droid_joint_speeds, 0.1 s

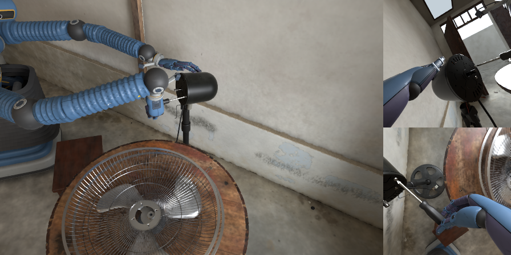R joints 140 53 -93 46 108 -112 82, 884 -622 852, -12 81 -57, 5 -57 -82, 20, tips 14 28 144, 25 63 143, 7 63 144, -10 53 137. L joints 127 -16 -94 36 86 -11 33, 1049 -469 808, 30 -67 -68, -67 36 -65, 18, tips 62 -120 84, 33 -153 119, -16 -154 126, -23 -143 126. Torso joints 12. Camera 765 -1476 1616, 23 65 -73, 96 -29 5

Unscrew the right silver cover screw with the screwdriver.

[-0.01, -0.03, 0.00, -0.04, -0.01, 0.00, -0.01, 0.96, 0.000, 0.000, 0.000, 0.000, 0.000, 0.000, 0.000, 0.000, 0.000, 0.000, 0.000, 0.000, 0.00, 0.00, 0.00, 0.00, 0.00, 0.00, 0.00, 0.98, 0.000, 0.000, 0.000, 0.000, 0.000, 0.000, 0.000, 0.000, 0.000, 0.000, 0.000, 0.000, 0.000]
